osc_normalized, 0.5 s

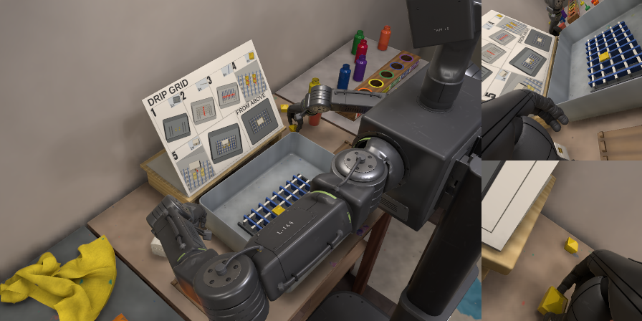R 547 -245 39, 0 0 -100, 96 -26 0, 14, tips 12 20 104, 12 57 105, 5 37 59, -8 33 53, -17 33 48. L 375 352 162, 0 -1 -100, -50 87 -1, 44, tips 12 -11 105, 20 -67 105, 5 -67 106, -8 -34 56, -18 -33 50. Base. Camera -168 754 1060, 50 -51 -70, -71 -70 0

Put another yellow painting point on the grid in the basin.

[-0.167, 0.217, 0.524, -0.005, -0.003, 0.455, 0.99, 0.004, 0.003, 0.006, 0.000, 0.000, 0.000, 0.001, 0.000, -0.018, 0.001, 0.000, -0.017, -0.002, 0.003, -0.012, 0.000, 0.000, 0.000, 0.000, 0.000, 0.000, -0.08, 0.000, 0.000, 0.000, 0.000, 0.000, 0.000, 0.000, 0.000, 0.000, 0.000, 0.000, 0.000, 0.000, 0.000, 0.000, 0.000, 0.000, 0.000]
